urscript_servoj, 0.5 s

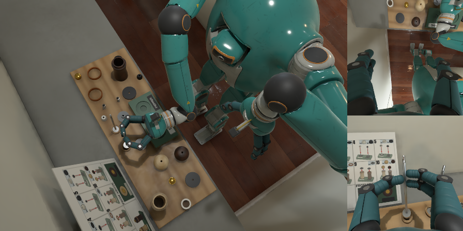R joints 118 -2 -127 77 34 -92 -129, 601 84 160, 99 -15 0, -15 -99 2, 2, tips 0 -11 129, 12 9 130, -12 9 130. L joints 98 87 -43 116 -58 114 -27, 338 281 358, 0 -1 -100, 0 -100 1, 126, tips 0 75 145, 12 -74 147, -12 -74 147. Torso joints 466. Base. Camera 647 326 1010, -25 -24 -94, -84 54 9
servoj([2.0589, -0.0432, -2.2191, 1.3425, 0.5862, -1.5991, -2.2489]) # right
rq_move(250) # right
set_thumb([0.000, -0.011, 0.129]) # right
set_index([0.012, 0.009, 0.130]) # right
set_middle([-0.012, 0.009, 0.130]) # right
servoj([1.7171, 1.5182, -0.7501, 2.0317, -1.0170, 1.9878, -0.4758]) # left
rq_move(0) # left
set_thumb([0.000, 0.075, 0.145]) # left
set_index([0.012, -0.074, 0.147]) # left
set_middle([-0.012, -0.074, 0.147]) # left
set_torso([0.466])
set_base([0.000, 0.000, 0.0000])

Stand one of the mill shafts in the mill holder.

servoj([2.2610, -0.0346, -2.1579, 1.7227, 0.5876, -1.7082, -2.2918]) # right
rq_move(255) # right
set_thumb([0.000, -0.008, 0.127]) # right
set_index([0.012, 0.008, 0.129]) # right
set_middle([-0.012, 0.007, 0.129]) # right
